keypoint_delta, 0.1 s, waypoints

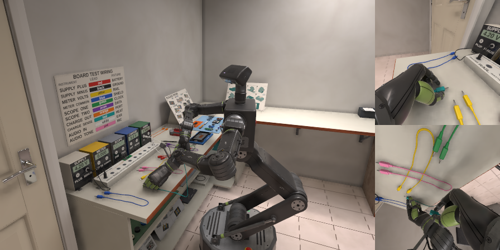R -85 567 1145, -41 4 -91, 20 98 -5, 1, tips 15 35 125, 16 57 126, 7 45 64, -10 43 57, -22 42 51. L -217 650 1021, -58 75 30, 48 2 88, 9, tips 15 -29 125, 15 -63 126, 6 -44 74, -10 -40 66, -21 -39 59. Base. Camera 665, -1 32 95, 100 2 0

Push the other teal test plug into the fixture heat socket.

R500500500500505499499496499t502512497i502490497m500500500r500500499l501499500 L500500500497500494503501506t500496500i501505500m500500499r500500500l500500501 B500500500
